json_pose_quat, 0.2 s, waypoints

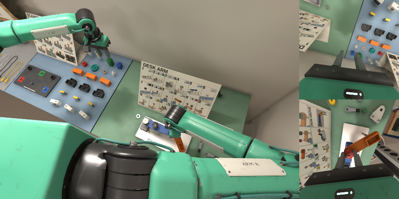R 298 -335 159, 0 0 -100, -100 -2 0, 26. L 622 47 321, 0 0 -100, 19 98 0, 37. Base. Camera 89 -326 968, 41 15 -90, 11 -99 -11
{"right": {"position": [0.298, -0.335, 0.159], "rotation": [0.000, -0.715, 0.699, 0.000], "gripper": 0.026}, "left": {"position": [0.622, 0.047, 0.321], "rotation": [0.001, -0.095, -0.995, -0.001], "gripper": 0.037}, "base": [0.000, 0.000, 0.000]}

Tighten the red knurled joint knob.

{"right": {"position": [0.298, -0.335, 0.160], "rotation": [0.000, -0.628, 0.778, 0.001], "gripper": 0.023}, "base": [0.000, 0.000, 0.001]}
